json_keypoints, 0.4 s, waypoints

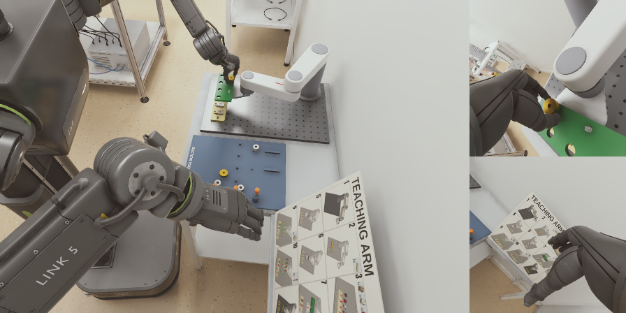R 443 -300 356, 1 0 -100, 100 0 1, 81, tips 13 -10 103, 18 89 104, 3 90 105, -11 90 102, -24 88 86. L 486 323 117, -1 -2 -100, -63 -77 2, 13, tips 13 -22 104, 13 -59 105, 6 -36 55, -8 -34 50, -18 -34 45. Base. Camera 439 -487 807, 5 57 -82, 100 -5 2
{"right": {"points": [442.2, -299.8, 475.6, 392.7, -299.6, 355.3, 493.3, -299.8, 355.9], "thumb": [12.6, -10.4, 103.3], "index": [17.7, 89.0, 104.3], "middle": [3.3, 89.6, 105.3], "ring": [-10.5, 89.9, 102.2], "little": [-23.7, 87.8, 85.8]}, "left": {"points": [486.8, 325.8, 236.5, 475.1, 310.4, 117.0, 495.9, 335.8, 116.2], "thumb": [12.8, -22.0, 104.1], "index": [12.6, -58.7, 104.8], "middle": [5.6, -36.3, 55.1], "ring": [-7.9, -33.5, 49.6], "little": [-18.1, -33.9, 44.6]}, "base": [0.0, 0.0, 0.000]}

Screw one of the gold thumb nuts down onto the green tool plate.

{"right": {"points": [442.5, -301.5, 475.2, 393.0, -301.1, 354.8, 493.6, -301.2, 355.5], "thumb": [12.5, -10.3, 103.3]}, "left": {"points": [486.5, 324.7, 239.4, 485.9, 315.3, 119.4, 487.1, 335.3, 119.5], "thumb": [12.9, -28.7, 103.0], "index": [13.2, -52.8, 104.0], "middle": [5.6, -36.6, 60.8], "ring": [-8.4, -33.9, 53.6], "little": [-18.1, -33.2, 48.6]}, "base": [0.1, 0.0, 0.000]}
